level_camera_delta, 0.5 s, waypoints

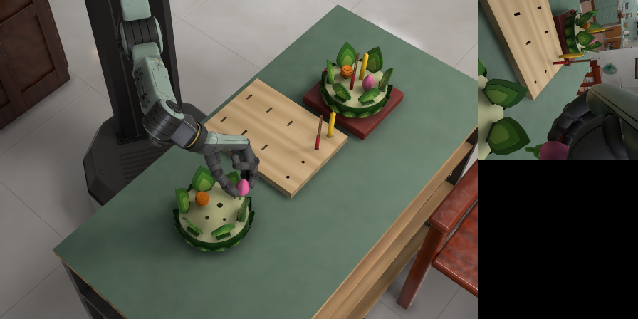R -7 1293 851, 38 74 -55, 71 15 69, 24, tips 20 33 149, 31 77 150, 8 76 150, -14 52 68. Base. Camera 1480, -1 81 58, 100 1 0

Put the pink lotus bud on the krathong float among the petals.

R457570494509489486485t501516496i499493498m500492497r500500500
